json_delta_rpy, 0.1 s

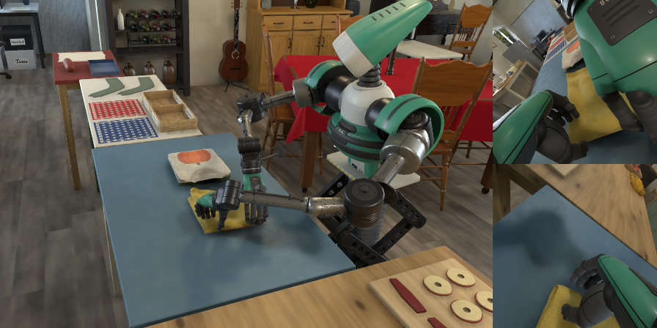R 424 37 842, -2 -17 -98, 9 98 -17, 39, tips 15 21 124, 21 74 125, 4 75 125, -13 76 122, -28 78 110. L 560 28 842, 1 -18 -98, -10 98 -18, 41, tips 15 -20 124, 21 -75 125, 4 -76 125, -13 -76 122, -27 -78 109. Base. Camera 914 1053 1596, -36 -82 -46, -92 38 4

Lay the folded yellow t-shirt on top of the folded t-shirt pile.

{"right": {"position": {"x": 0.0, "y": -0.4, "z": -5.0}, "grip": 0.43, "thumb": {"thumb_x": -0.9, "thumb_y": -3.0, "thumb_z": 0.1}, "index": {"index_x": 0.0, "index_y": 1.7, "index_z": 0.0}, "middle": {"middle_x": -1.0, "middle_y": -0.2, "middle_z": 0.0}}, "left": {"position": {"x": -0.2, "y": -0.2, "z": -4.7}, "rotation": {"roll": -0.2, "pitch": 0.0, "yaw": 0.1}, "grip": 0.43, "thumb": {"thumb_x": 0.1, "thumb_y": 2.7, "thumb_z": 0.1}}}
